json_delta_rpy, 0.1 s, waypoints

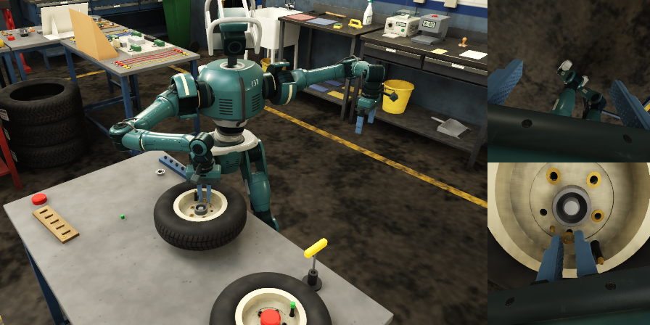R 450 -253 122, 0 -1 -100, -32 -95 1, 15. L 373 428 245, 0 0 -100, 52 -85 0, 110. Base. Camera 1487 -519 922, -79 31 -53, 36 93 1

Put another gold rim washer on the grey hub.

{"right": {"position": {"x": -2.0, "y": -1.1, "z": -17.7}, "grip": 0.12}, "left": {"position": {"x": 0.0, "y": -0.1, "z": 0.0}, "rotation": {"roll": 0.0, "pitch": 0.1, "yaw": -0.2}}, "base": {"forward": 0.0, "left": -0.1, "turn_left": 0.0}}
